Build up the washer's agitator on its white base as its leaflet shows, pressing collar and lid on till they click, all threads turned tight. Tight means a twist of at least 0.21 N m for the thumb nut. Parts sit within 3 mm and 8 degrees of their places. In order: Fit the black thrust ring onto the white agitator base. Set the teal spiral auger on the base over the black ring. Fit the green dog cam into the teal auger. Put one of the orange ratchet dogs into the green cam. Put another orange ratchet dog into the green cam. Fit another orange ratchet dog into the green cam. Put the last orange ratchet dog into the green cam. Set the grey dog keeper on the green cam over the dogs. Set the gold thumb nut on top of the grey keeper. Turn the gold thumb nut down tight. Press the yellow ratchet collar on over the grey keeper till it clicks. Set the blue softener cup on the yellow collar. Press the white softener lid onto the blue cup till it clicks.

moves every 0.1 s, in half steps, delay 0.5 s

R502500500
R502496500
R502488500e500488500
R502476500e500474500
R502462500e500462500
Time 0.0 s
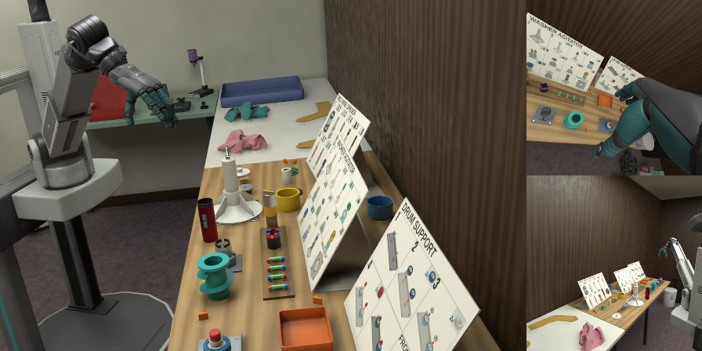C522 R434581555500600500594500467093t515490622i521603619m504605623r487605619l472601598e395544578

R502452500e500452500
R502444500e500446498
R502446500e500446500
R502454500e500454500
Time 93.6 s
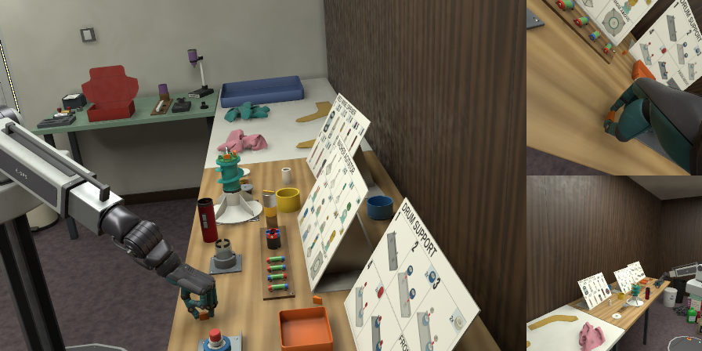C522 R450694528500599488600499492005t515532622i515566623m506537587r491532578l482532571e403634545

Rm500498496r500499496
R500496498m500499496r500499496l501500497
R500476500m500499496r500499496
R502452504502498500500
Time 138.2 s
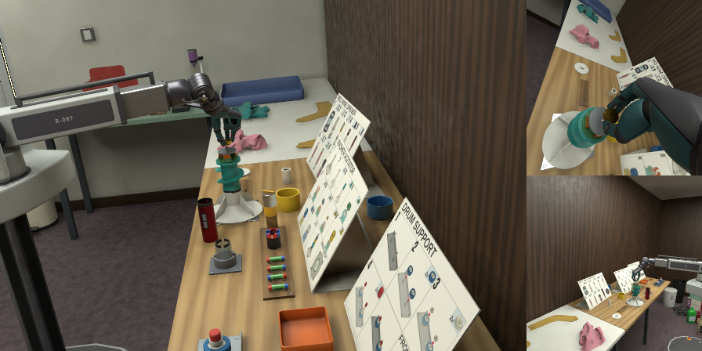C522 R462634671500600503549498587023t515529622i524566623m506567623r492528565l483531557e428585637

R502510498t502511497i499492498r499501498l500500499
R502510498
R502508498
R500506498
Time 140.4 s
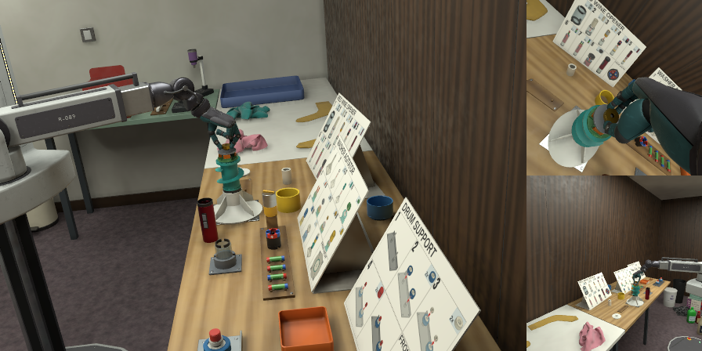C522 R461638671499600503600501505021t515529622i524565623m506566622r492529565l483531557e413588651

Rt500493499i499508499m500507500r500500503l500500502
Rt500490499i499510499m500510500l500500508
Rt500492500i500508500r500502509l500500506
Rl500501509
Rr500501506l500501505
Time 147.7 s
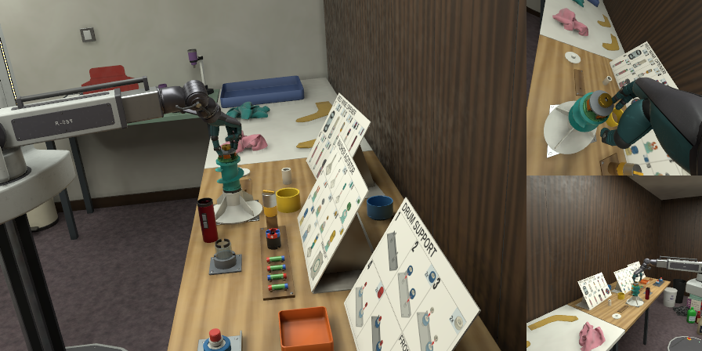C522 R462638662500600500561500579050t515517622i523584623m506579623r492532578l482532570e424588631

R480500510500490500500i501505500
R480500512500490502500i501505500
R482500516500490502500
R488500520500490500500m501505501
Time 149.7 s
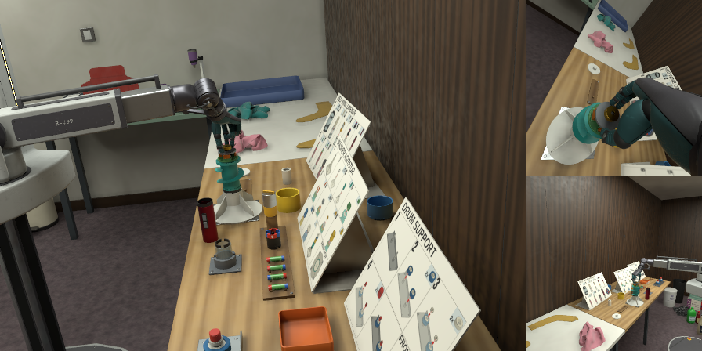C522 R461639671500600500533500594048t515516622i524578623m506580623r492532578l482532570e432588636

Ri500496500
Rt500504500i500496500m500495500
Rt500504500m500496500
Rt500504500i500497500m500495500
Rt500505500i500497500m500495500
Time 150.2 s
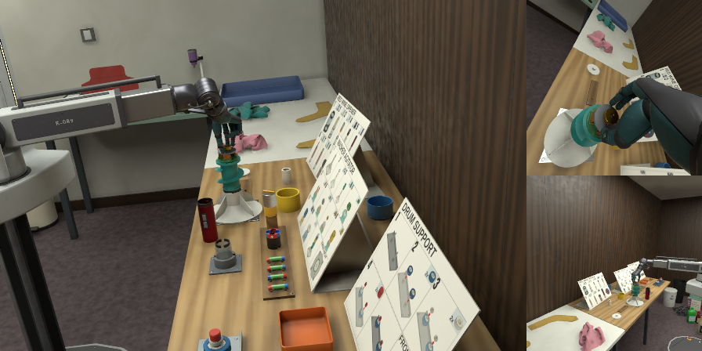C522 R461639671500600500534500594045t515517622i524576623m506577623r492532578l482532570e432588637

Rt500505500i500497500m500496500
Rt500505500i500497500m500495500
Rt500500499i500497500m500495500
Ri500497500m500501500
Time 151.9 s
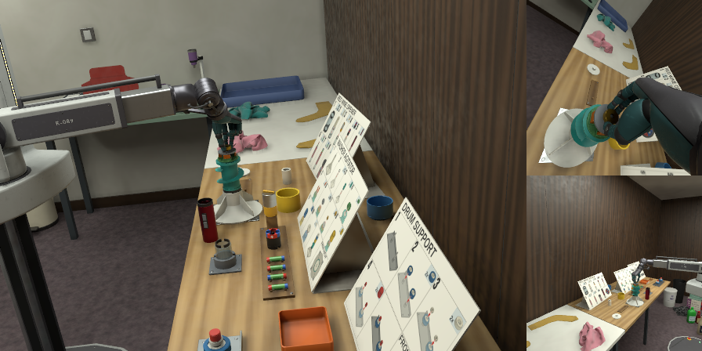C522 R461639671500600500534500594022t515528622i524565622m506564623r492530573l483531564e432588637

R500498498500546500500t503524491i499489497r500500496l500501499
R502500498500546500500t503527489i498488497m499485494
R500500498500546500500t504530487i498486496m499483493
R500498498500546498500t504531486i498486496m500483492r500500498l501500500
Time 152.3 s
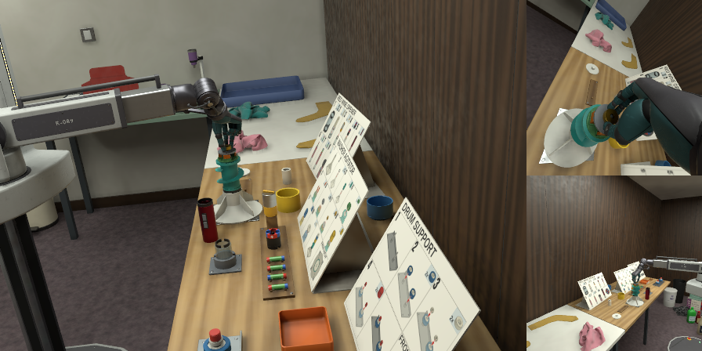C522 R462639671500600500538500592022t515528622i523565623m506564623r492529568l484530559e431588637

R502498498500546498500m500483492
R500500498500546500500
R500500498500546500500
R502498498500546500500
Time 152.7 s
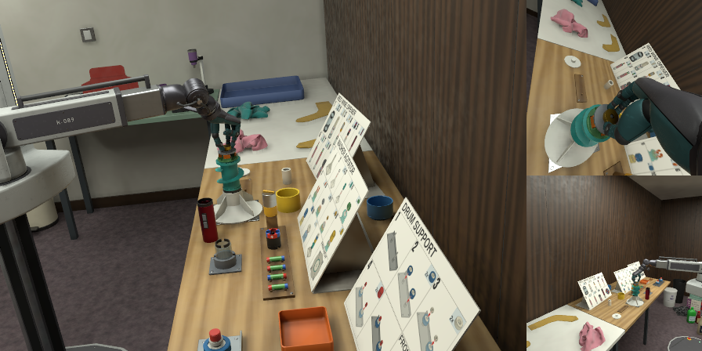C522 R462639671499600500566500575022t514528622i524564623m506564623r492528565l483531557e423588640

R502498498500546500500
R500500498500546500500
R500500498498546500500
R502498498498546500500
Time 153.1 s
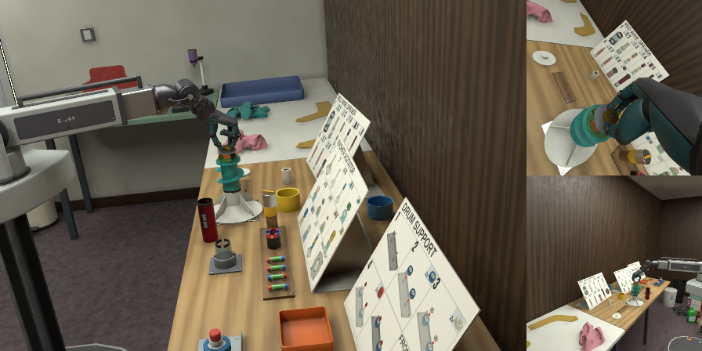C522 R461639671500600500587500548021t514529621i524564623m506564623r492528564l483531556e416588645

R502498498500546502500
R502500498500546502500
R500500498500546500500
R500500498498546500500
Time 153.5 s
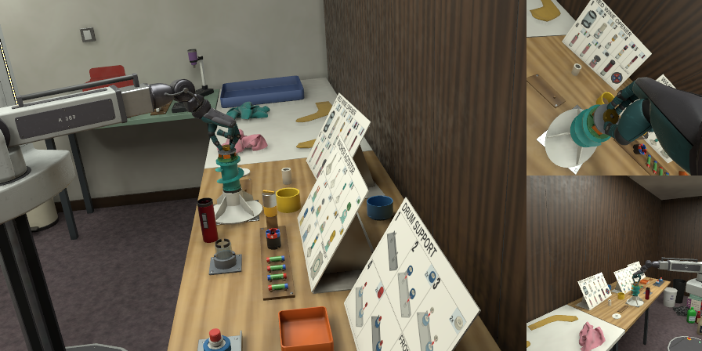C522 R461639671500600501599500517021t514529621i524564623m505565623r492528564l483531556e412589651

R500500498498548502500t507530486i497485495m500482491
R502498498500548502500
R500500498500546500500
R500500498500546500500
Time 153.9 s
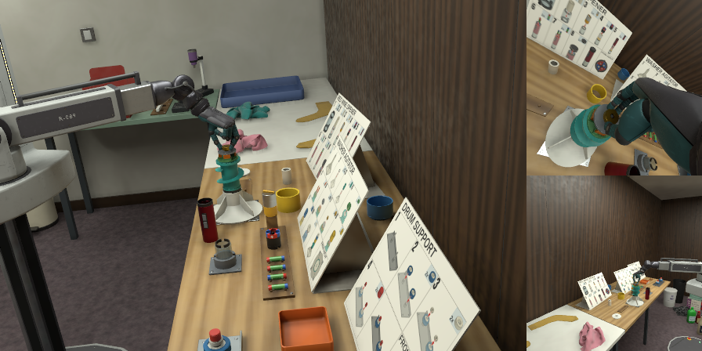C522 R462639671500600501599500483021t513529621i524564623m506565623r492528564l483531556e412588659

R500498498500546502500
R500498498500546502500t510530487m498480491
R500500498500544502500
R500500498500534502500
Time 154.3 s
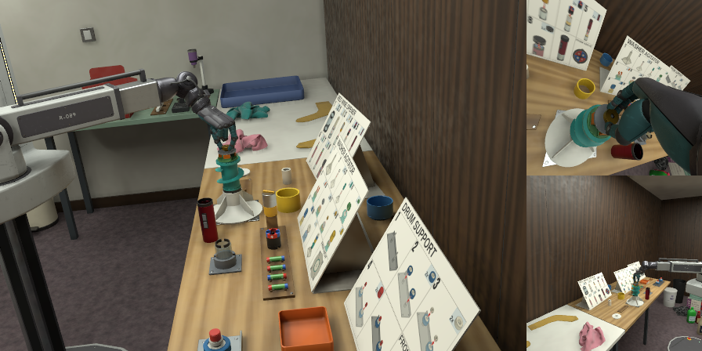C522 R462639671500600500587500451021t512529621i524564622m507565623r492528564l483531556e415588668

R500498498500524502500t512530486
R500498498500518500500
R500500498500516500500
R500500498500516502500t514531486m497479491
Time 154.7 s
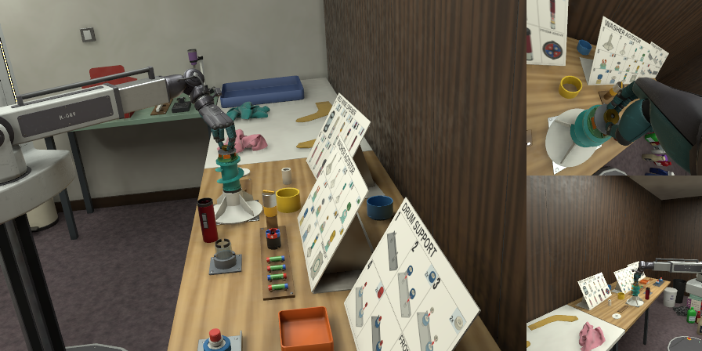C522 R462639671500600500566500425021t511529621i525564622m508566623r492528564l483531556e420588675

R500498498500516502500
R500498498500516500500t515531485m498479490
R500500498502516500500t515531485m500481491
R502500500502516502500
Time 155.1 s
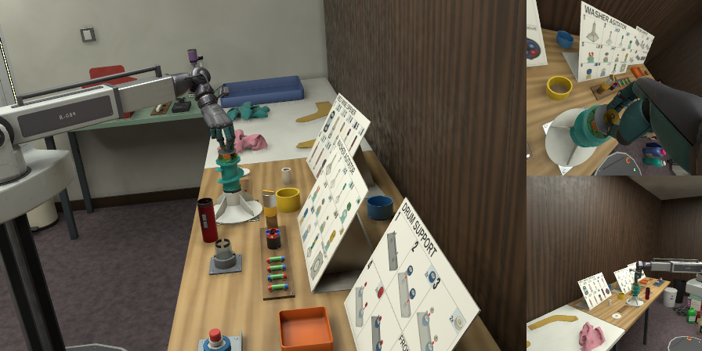C522 R462639671500600500550500414021t510529621i525564622m508566623r492528564l483531556e424588679

R504498500500516502500
R504498500500516500500
R502500498502520500500
R502500498502530500500
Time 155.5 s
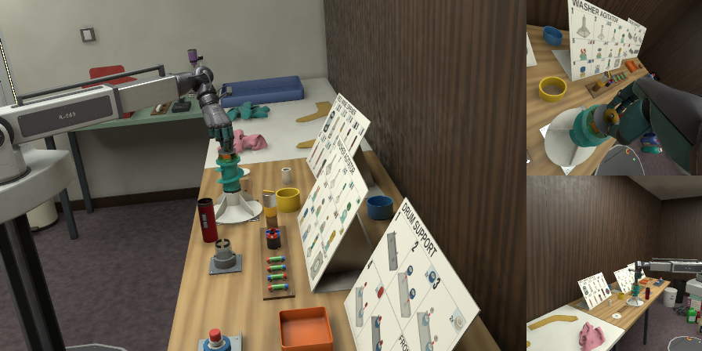C522 R461639671500600499541499409020t511529621i525564622m505564623r492528564l483531556e426588681

R502500498500540500500
R500500498500496500500
hold
hold
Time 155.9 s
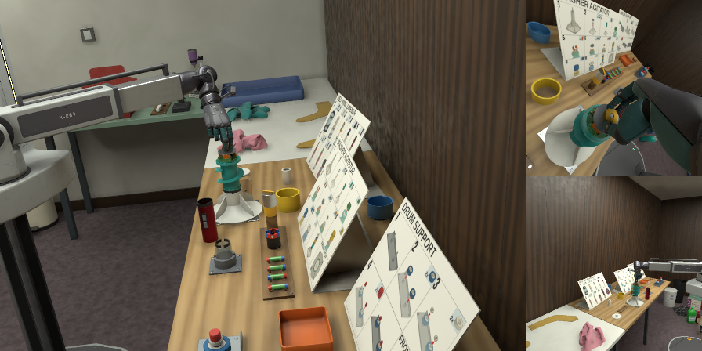C522 R461639671500600499530499405021t516529621i525564622m506565623r492528564l483531556e429588682

R502500498t507530486i496484495
hold
hold
R502500498500508500500
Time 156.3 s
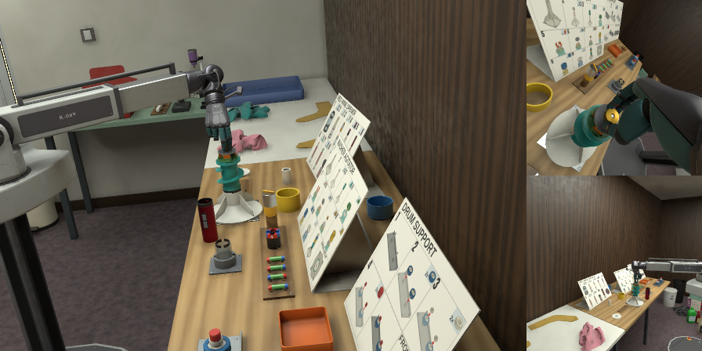C522 R462639671500600500518500402021t515529621i525564622m506565623r492528564l483531556e432588684

R500500498500518500500
R500500498502524500500
R500500496502522500500
R500500498500516502500
R500500498500498500500
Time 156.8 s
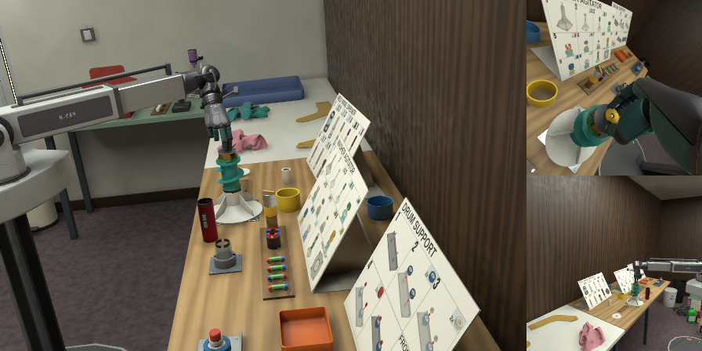C522 R461639671500600500523500403021t517529621i524565622m506565623r492528564l483531556e431588683

hold
hold
hold
hold
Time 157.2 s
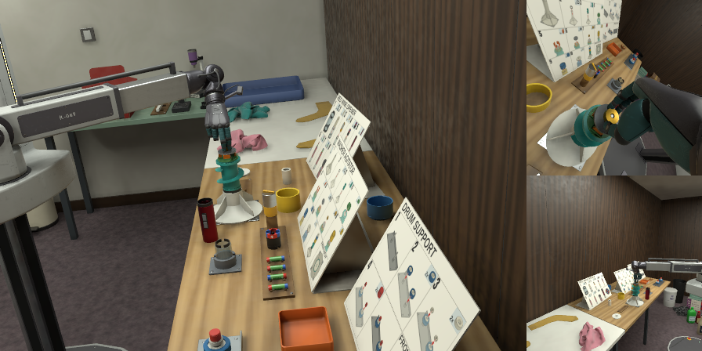C522 R462639671501600500510500400021t515529621i524564622m506565623r492528564l483531556e434588684

Rt507524491i498488497m499485494
Rt503508498i499496499m500495498r500500499
Rt500499500i500501500m500501500r500500499
Rr499500500
Rt501500500i500501500r499500500
Rt501500500m500501500r500500499
Rt501497500i499502500m500503500r500500499
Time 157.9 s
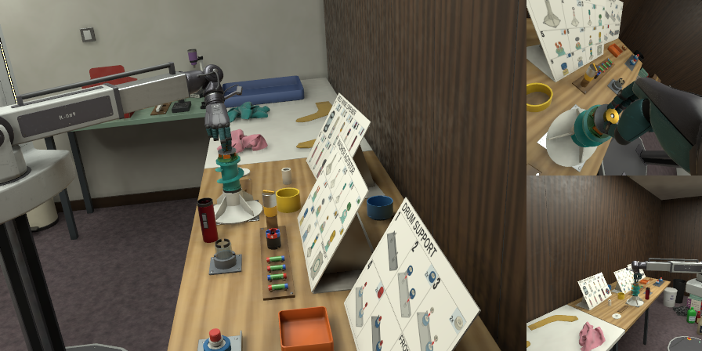C522 R462639671501600500513500401022t515529621i524565622m506565623r492528564l483531556e433588684

Rt501493499i499508500m500507499r500500503l500500503
Rt501490500i499514500m500509499r500499505l500500508
Rt500493500i500511500r499502509l500500506
Rt500497501i500504500m500503500l499501509
Ri500498500r499501504
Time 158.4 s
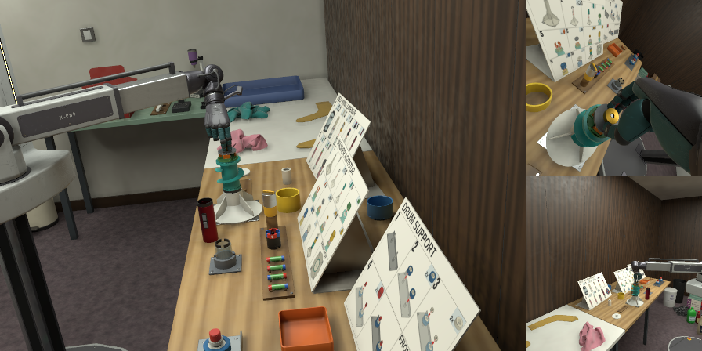C522 R462639671501600500512500401026t515527622i524567623m506568623r492528565l483531557e434588684

R502496498r500501503l500501505
R502478498r500501503
R504462496500498500500t500498500i500501500m500502500l500501502
R516462498500486500500t500495500i500505500m500506500l500501502
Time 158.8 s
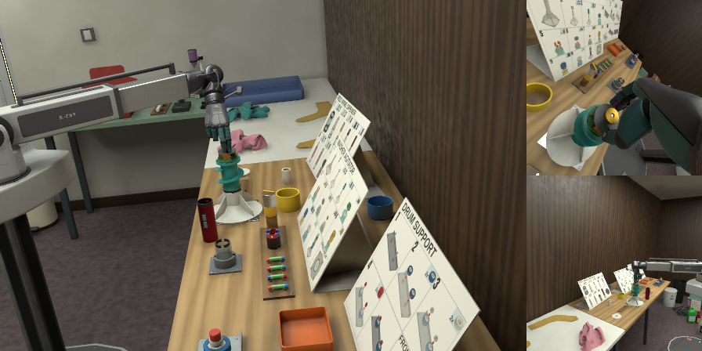C522 R461639671501600500512500401046t515518621i524580623m506577622r492529572l483530563e434588684

R534480502500472500500t500491500i500509500m500509500l500501502
R560512503500454500500t500489500i500511500m500511500
R582544505500438500500t500489500i500511499m500511500
R594562507500424500500t500489500i500510498m500511500
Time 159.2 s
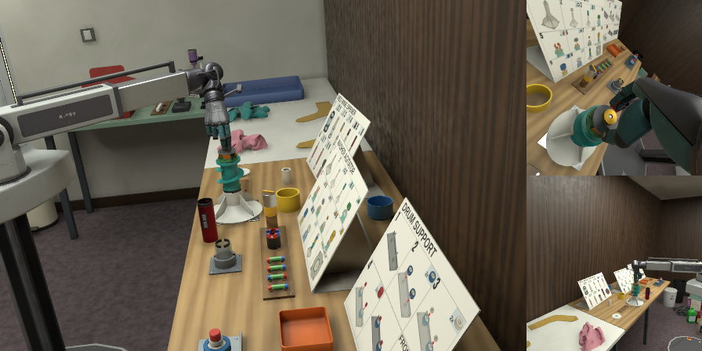C522 R462636671501600500512500401045t515518622i523578623m506577623r492531577l482531569e434587684

R596570507502418498500t500489500i500510498m500511500
R590570503502416498500t500491500m500508500
R582570499502414498500
R570570493502414496500
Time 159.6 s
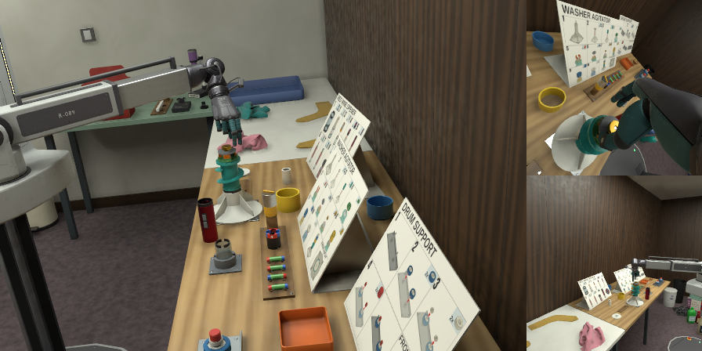C522 R471635672500600500536500407066t515508622i523588623m506588623r491531578l482532570e436584683

R560570489502416496500
R552570487502416496500
R546568485502420498500
R536564486502432498500
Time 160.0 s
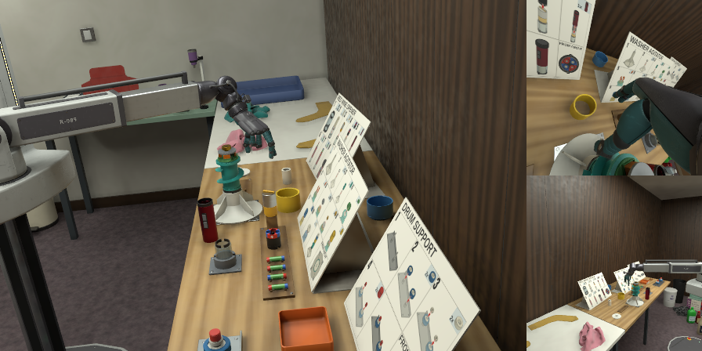C522 R490649674498600500582501443090t515495622i523599620m506600623r491531578l482532570e443595676

R528560488504448498500
R516554492504468498500
R508544494502486498500
R502526496
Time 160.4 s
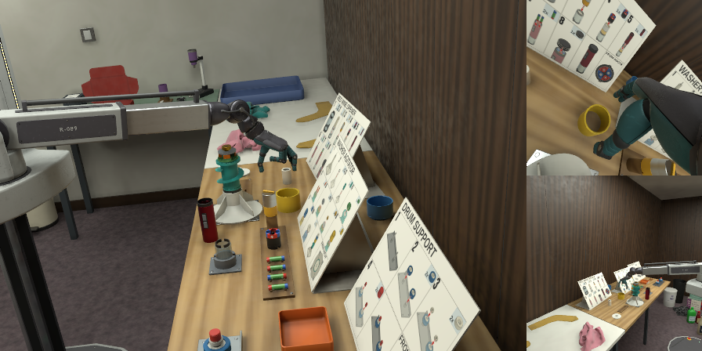C522 R502664673499600499600501502092t515493622i523600620m506601623r491531578l482532570e451608661

R500508498
hold
hold
hold
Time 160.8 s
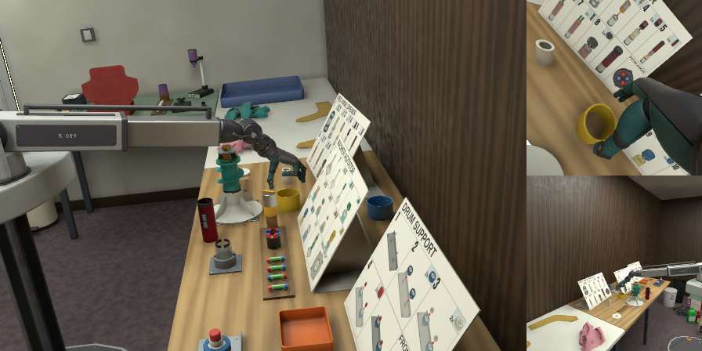C522 R507676671500600500594500534092t515493622i523600620m506601623r491531578l482532570e459619651

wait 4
R498512500
R496524500
R498528500
R500524500
R500522500
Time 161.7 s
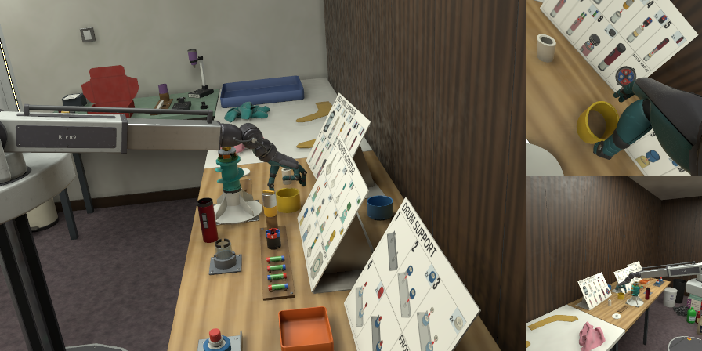C522 R507678671500600500594500534092t515493622i523600620m506601623r491531578l482532570e459623650

R500520498
hold
R500504498
R500500498t500501500i500499501m500498500
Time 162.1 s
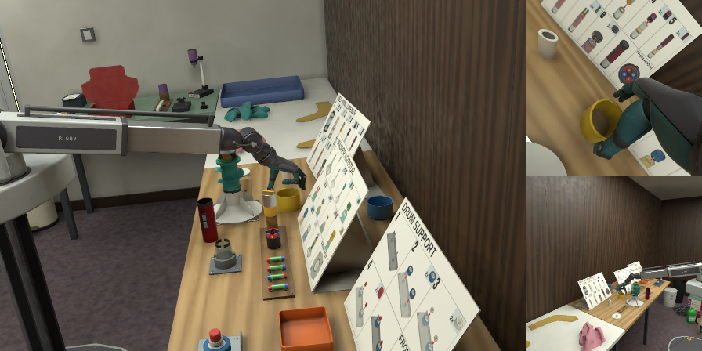C522 R507682671500600500594500534092t515493622i523600620m506601623r491531578l482532570e459626650

Rt500504500i500496501m500495500
Ri500496501m500495500
Rt500504500i500496501m500495500
Rt500504500m500495500
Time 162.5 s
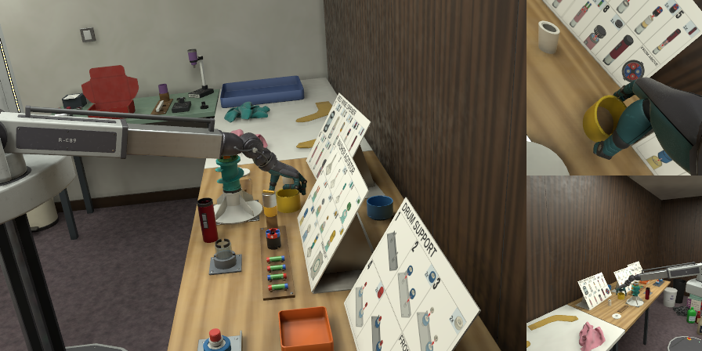C522 R507686671500600500594500534092t515493622i523600620m506601623r491531578l482532570e459630650

Rt500504499m500495500
Rt500504500i500498501m500495500
Rt500499500i500501500m500495500
Rt500501500m500499500
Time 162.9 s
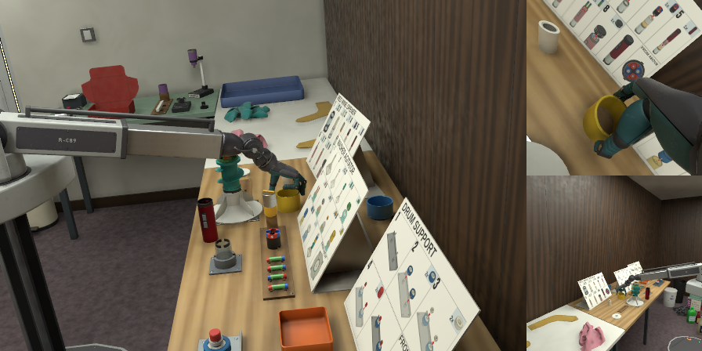C522 R506687671500600500594500534085t515497622i523597621m506597623r491531578l482532570e459630650

Rt500520500i500493502m500491500r500500498l501500499
Rt502540495i499483502m500482498r500499496l501499496
Rt503551489i499476502m500474496l502499496
Rm500474495r500499496l502499496
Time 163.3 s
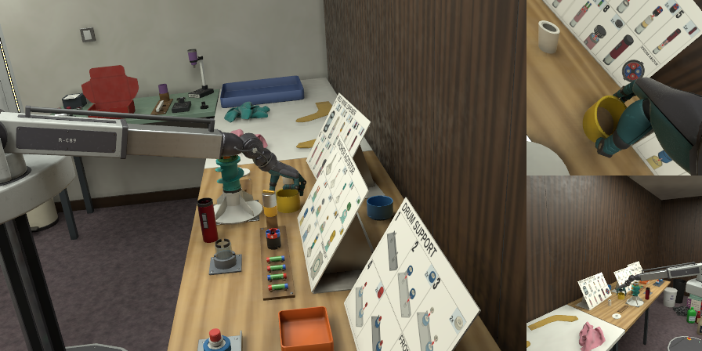C522 R506687671500600500594500534078t515500622i523595622m506591623r491531578l482532570e459630650

Rt504550487i498476501m500472494r500499496l502500496
Rr500499496l501499496
Rt504551486r500499496l501499496
Rr500499496l501499496
R500496498r500499496
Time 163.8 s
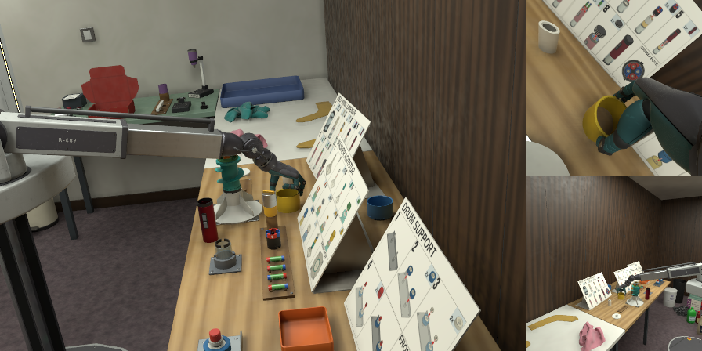C522 R506686671500600500594500534074t515503622i524593622m506590623r492530575l482531567e459630650

R500476498r500499496
R500450498r500500496l500501499
R500418498
R500394498
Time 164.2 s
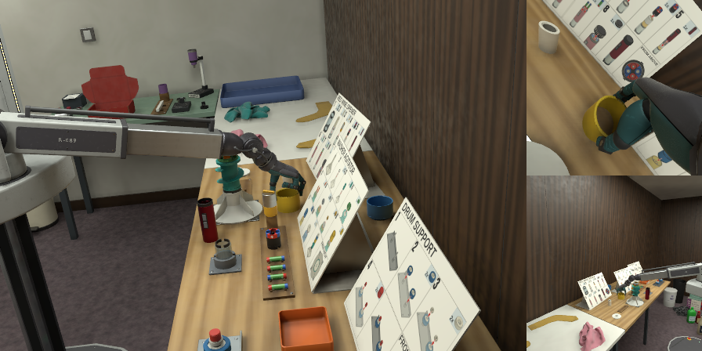C522 R506686671500600500594500534073t515503623i524592622m506589623r492529571l484530562e459629650

R500382498t504550486r500500497l500500499
R496378498
R484380498
R468384498500504500500
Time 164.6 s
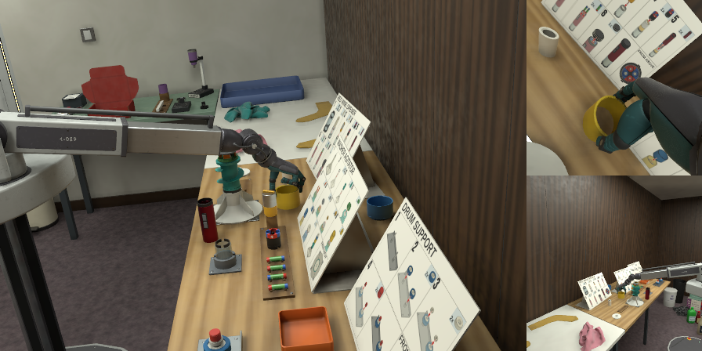C522 R506682671500600500594500534073t515503623i524592622m506589623r492528567l484530558e459625650

R446394499500506500500
R428402497500508502500
R410420497500510502500
R400434499500512500500
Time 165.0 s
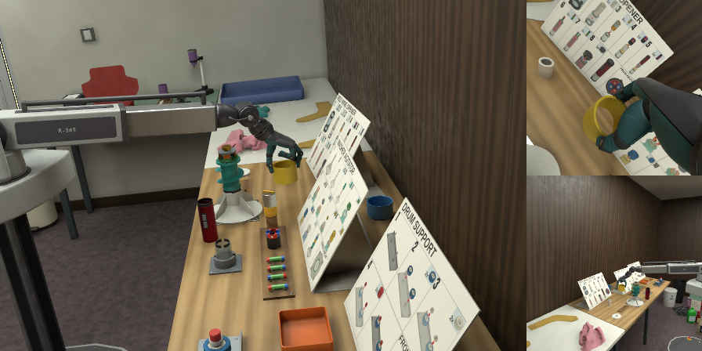C522 R506658671500600500594500534073t515503623i524592622m506589623r492528565l483531557e458605650

R400448499500510500500
R406456499500510502500
R408466499500510502500
R414476499500510502500
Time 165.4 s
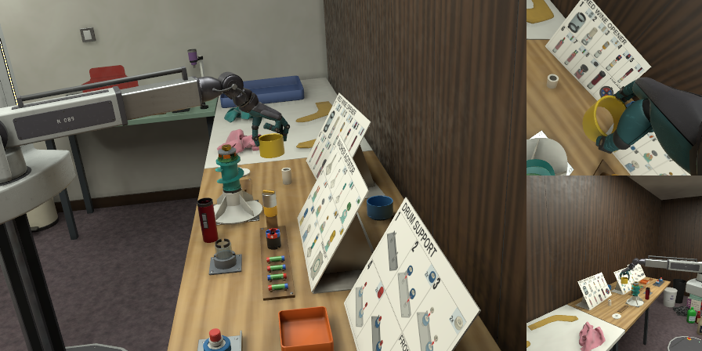C522 R495635671500600500595500530073t515503623i524592622m506589623r492528565l483531556e447585650

R442502497
R474522498500502502500
R496522498
R502510498
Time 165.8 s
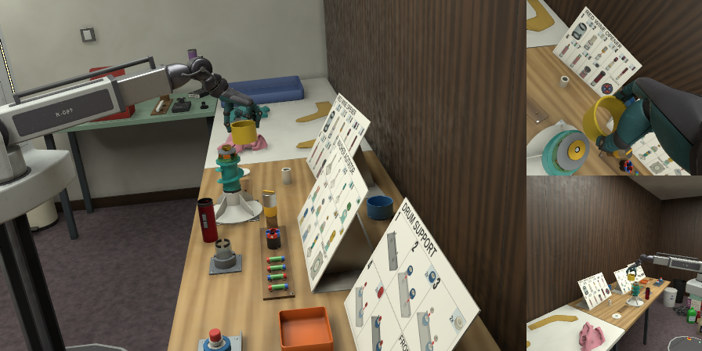C522 R475623672501600500597499523073t515503623i524592622m506589623r492528565l483531556e426575651

hold
hold
R500518496
R500538496502500502500
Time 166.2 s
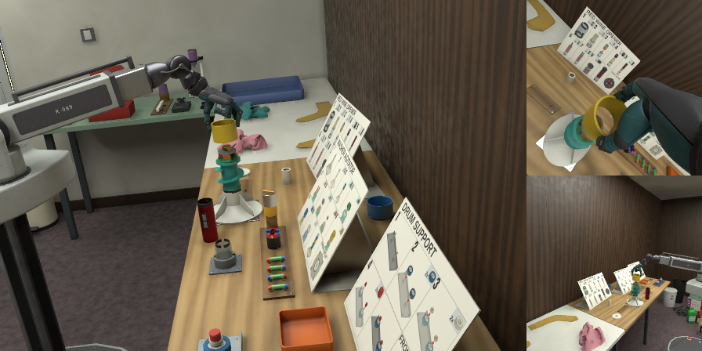C522 R462622672500600500598500518073t515503623i524592622m506589623r492528565l483531556e413575651

R500548496
R500546496
R500538496
R500528496
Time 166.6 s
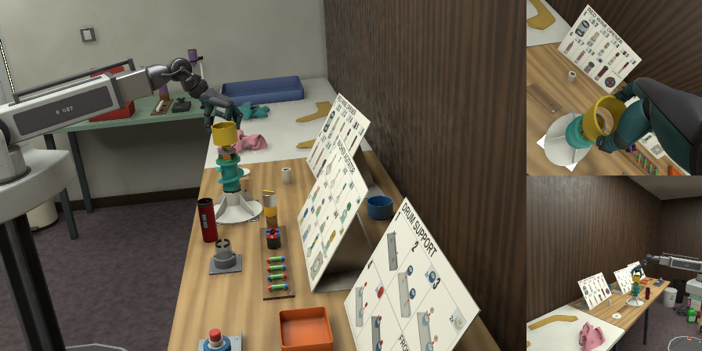C522 R462623672500600500598500518073t515503623i524592622m506589623r492528565l483531556e413576651

R500520498500500502500
R500518498
R502516498500500500500
R500514498
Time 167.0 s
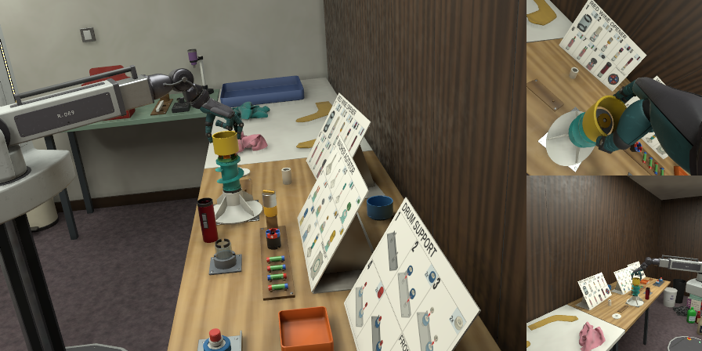C522 R461632672499600501598501518073t515503623i524592622m506589623r492528565l483531556e413583651

R500518498
R502524498t505550486i498476501r500501498
Rt504550486m500473494
hold
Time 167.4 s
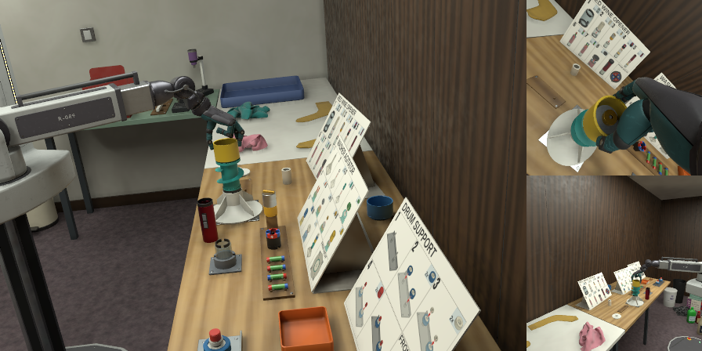C522 R461638671498600501598501518073t515503623i524592622m506590623r492528565l483531556e413587651

R500516498
R500508498
R500502498
R500498498
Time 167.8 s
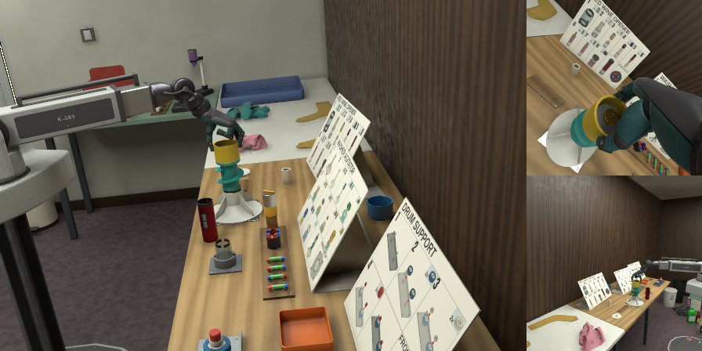C522 R461638671499600501598501518073t515503623i524593622m506590623r492529565l483531556e413588651

R500498498
hold
hold
Rt501527497i499488502m500486499r500500499
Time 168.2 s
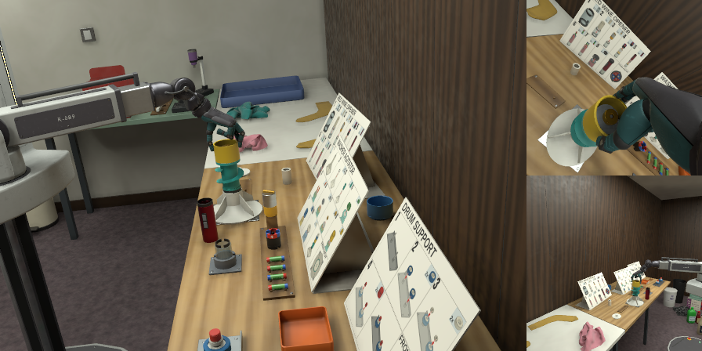C522 R461638671499600501598501518073t515503623i524593622m506590623r492529564l483531556e414588651

Rt500499500i500499500m500499500r500500501
Ri500501500m500501500r499500500
Rr500500499
Rt501501500m500501500r500500499
Rt501500500i500501500
Rt501496500i500504499m500504500r500500501l500500501
Rt500493499i500506499m500509500r500500505l500500505
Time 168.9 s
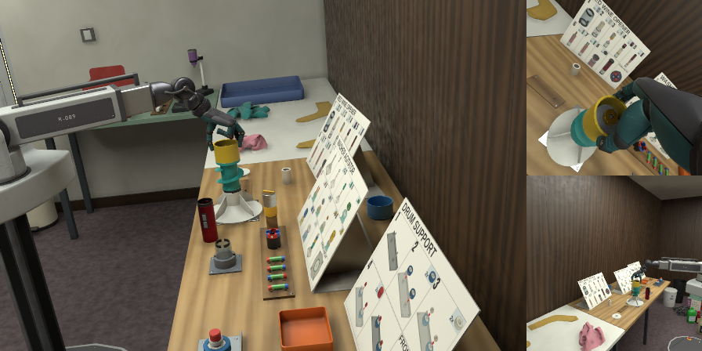C522 R461638671499600501598501518075t515502623i524593622m506591623r493529564l483531556e413588651

Rt500493499i500507498m500511500r499501510l500499507
Rt500496499i500503499m500507500l500501509
R502488498i499500500m500501500r499502507l500501507
R502470498i500498501r500501503l500501504
R500444498t500501500r500501503l500501503
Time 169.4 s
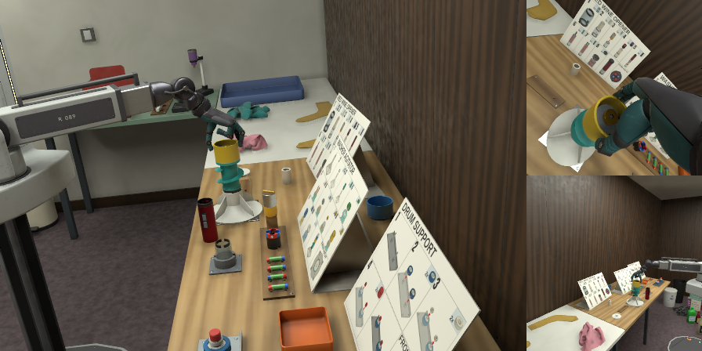C522 R461638671499600501598501518083t515498623i524597621m506594623r493529565l483530557e413588651

R500422496
R512414480500510500500l500501503
R529426452498528502500
R545450425496544502500l500501502
